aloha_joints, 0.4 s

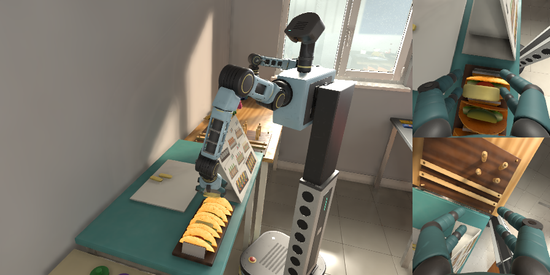R joints 91 52 -81 108 -86 99 8, 454 -199 1147, 0 0 -100, -67 -74 0, 53, tips 19 -35 131, 19 35 131, -19 35 131, -19 -35 131. L joints 8 120 -93 103 17 46 107, 138 501 954, 29 -46 -84, -85 -53 0, 62, tips 19 39 131, 19 -39 131, -19 -42 131, -19 42 131. Torso joints 823. Base. Camera -494 1212 1629, 62 -66 -42, -72 -69 1
[0.132, 2.092, -1.630, 1.801, 0.289, 0.810, 1.867, 0.55, 0.019, 0.039, 0.131, 0.019, -0.039, 0.131, -0.019, -0.042, 0.131, -0.019, 0.042, 0.131, 1.585, 0.903, -1.413, 1.876, -1.508, 1.725, 0.142, 0.48, 0.019, -0.035, 0.131, 0.019, 0.035, 0.131, -0.019, 0.035, 0.131, -0.019, -0.035, 0.131, 0.823, 0.000, 0.000, 0.000]

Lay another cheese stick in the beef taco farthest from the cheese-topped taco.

[0.110, 2.080, -1.606, 1.805, 0.210, 0.832, 1.810, 0.55, 0.019, 0.040, 0.131, 0.019, -0.038, 0.131, -0.019, -0.039, 0.131, -0.019, 0.040, 0.131, 1.586, 0.904, -1.413, 1.877, -1.508, 1.725, 0.142, 0.48, 0.019, -0.035, 0.131, 0.019, 0.035, 0.131, -0.019, 0.035, 0.131, -0.019, -0.035, 0.131, 0.823, 0.000, 0.000, 0.000]
